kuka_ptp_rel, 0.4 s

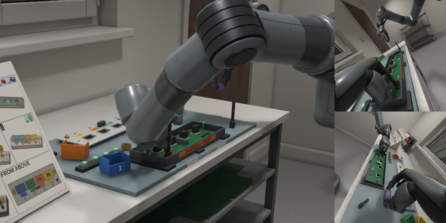R joints 20 50 -3 128 82 -91 -17, 481 -188 144, 0 2 -100, 39 92 2, 13, tips 16 26 123, 25 66 124, 6 45 63, -14 43 56. L joints 75 92 -111 114 -3 35 68, 458 178 51, 2 -35 -93, -26 90 -35, 0, tips 24 -44 81, 23 -47 124, 6 -44 75, -13 -40 67. Torso joints 513. Base. Camera -140 1297 476, 45 -85 -26, -88 -48 4

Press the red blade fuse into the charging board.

R: PTP_REL {A1 1.54, A2 -5.55, A3 -16.07, A4 3.33, A5 -10.69, A6 6.45, A7 3.32}
R: GRIP(0.0)
L: PTP_REL {A1 8.18, A2 -2.81, A3 -1.27, A4 -5.47, A5 -6.56, A6 6.48, A7 9.21}
L: SET_index({index_x -0.1, index_y -1.3, index_z -0.1})
SET_torso({t1 1.1})
SET_base({forward 0.0, left 0.0, turn_left 0.05})
